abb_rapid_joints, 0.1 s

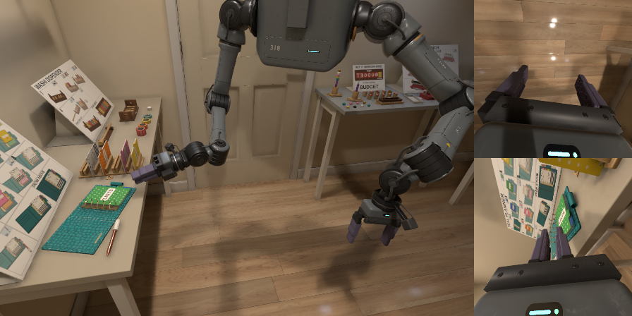R joints 7 12 -32 81 69 -22 -96, 562 -359 838, 72 -67 -20, -36 -11 -93, 16. L joints 17 55 -36 98 -68 -35 -51, 413 356 746, 15 -5 -99, 42 -90 11, 94. Torso joints 426. Base. Camera 1033 215 1361, -76 -35 -55, -42 91 1
T_ROB_R: MoveAbsJ [7.1,12.0,-32.0,81.5,69.4,-22.0,-95.9], vmax, fine, tool0;
T_ROB_R: g_MoveTo 16.0;
T_ROB_L: MoveAbsJ [16.5,55.1,-35.6,97.8,-68.4,-34.7,-50.8], vmax, fine, tool0;
T_ROB_L: g_MoveTo 94.0;
Set_torso [425.8];
Set_base [0.0,0.0,0.0];

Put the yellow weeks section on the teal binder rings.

T_ROB_R: MoveAbsJ [3.0,17.9,-34.8,87.8,67.0,-20.6,-98.9], vmax, fine, tool0;
